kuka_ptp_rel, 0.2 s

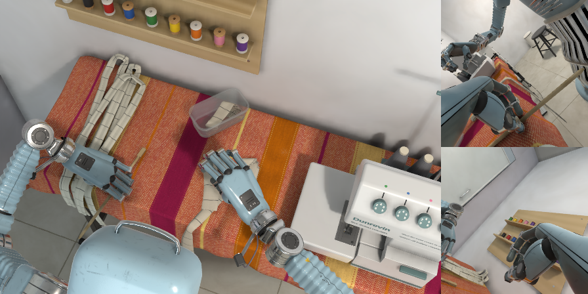R joints 43 67 -38 132 -3 -9 72, 514 11 167, 39 59 -71, 39 59 71, 20, tips 16 71 126, 25 107 128, 6 107 127, -11 108 122, -27 110 106. L joints 23 55 12 100 105 -98 -77, 450 265 17, 13 -3 -99, 9 100 -1, 16, tips 17 -74 126, 25 -106 128, 6 -106 127, -11 -105 123, -28 -108 106. Torso joints 225. Camera -30 -194 1330, 47 16 -87, 34 -94 1

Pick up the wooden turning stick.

R: GRIP(20.7)
L: PTP_REL {A1 0.03, A2 0.01, A3 0.01, A4 0.19, A5 0.04, A6 0.03, A7 0.21}
L: GRIP(19.4)
L: SET_thumb({thumb_x -1.1, thumb_y -1.1, thumb_z 0.0})
L: SET_middle({middle_x 0.0, middle_y 1.0, middle_z 0.0})
